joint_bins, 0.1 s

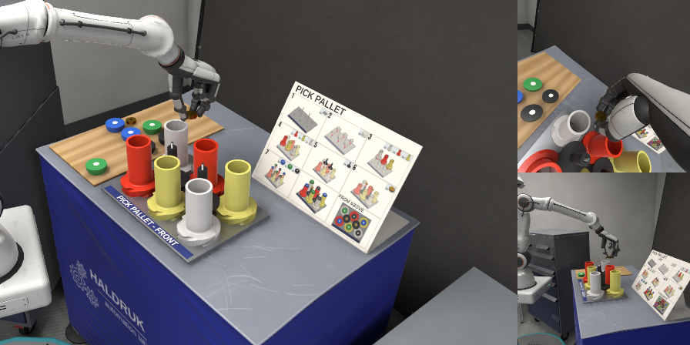R joints -18 6 104 -4 39 -18, 624 223 216, 0 0 -100, 92 39 0, 22, tips 22 44 176, 33 87 178, 9 88 178, -14 61 79, -31 59 72. Torso joints 462. Base. Camera 166 -1123 1053, 36 72 -59, 91 -41 6

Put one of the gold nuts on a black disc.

140 124 130 145 137 90 13 128 128 128 128 128 128 128 128 128 128 128 128 128 128 128 128 128 128 128
